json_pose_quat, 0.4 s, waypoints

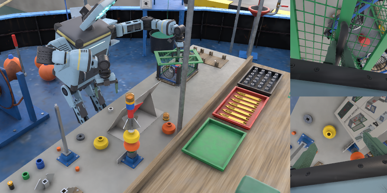R 470 -263 347, 0 1 -100, 56 83 1, 110. L 484 563 276, 0 0 -100, -68 73 0, 13. Base. Camera 1480 -1248 1300, -48 66 -58, 81 59 0
{"right": {"position": [0.470, -0.263, 0.347], "rotation": [0.002, -0.295, -0.955, -0.004], "gripper": 0.110}, "left": {"position": [0.484, 0.563, 0.276], "rotation": [0.001, 0.367, -0.930, 0.000], "gripper": 0.013}, "base": [0.000, 0.000, 0.000]}

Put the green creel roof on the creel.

{"left": {"position": [0.446, 0.642, 0.267], "rotation": [-0.001, 0.562, -0.827, -0.004], "gripper": 0.000}}
